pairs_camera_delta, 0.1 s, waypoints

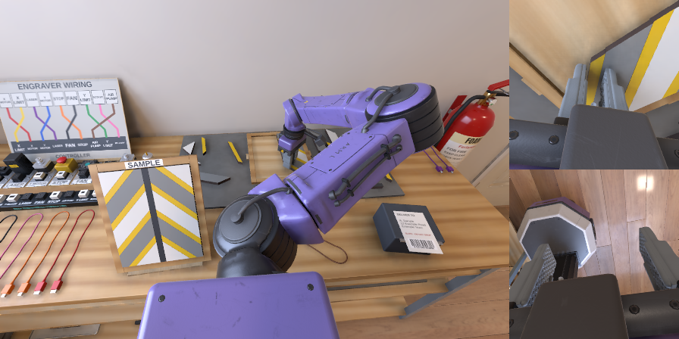R 348 578 55, 0 71 71, 7 71 -71, 94. L 123 -25 812, 0 71 71, 65 -54 53, 19. Base. Head 86 45. Camera 594, 0 -71 -71

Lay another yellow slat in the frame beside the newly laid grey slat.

R: position x=+0 y=+0 z=+0 | L: position x=+0 y=+0 z=+0 grip=+1 | base forward=+0 left=+0 turn_left=+0.0 | head pan=-0.4 tilt=+0.0
